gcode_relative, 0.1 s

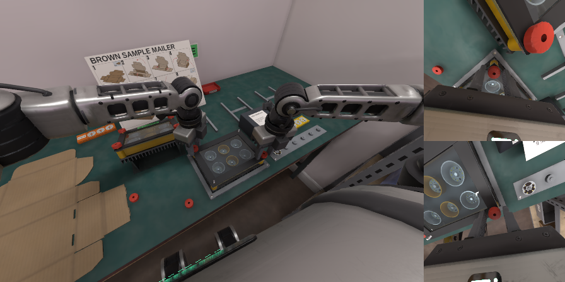R 297 -298 71, 0 0 -100, -8 -100 0, 36. L 412 -89 72, 0 0 -100, 68 -74 0, 36. Base. Head -23 50. Camera 111 -30 464, 59 -25 -77, -39 -92 0

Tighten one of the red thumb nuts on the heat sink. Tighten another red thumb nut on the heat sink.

T1 G91 G1 X0.0 Y0.0 Z0.0 A0.1 B0.0 C10.6 S36.5
T2 G91 G1 X0.6 Y0.4 Z0.5 A0.0 B-0.1 C11.1 S36.4
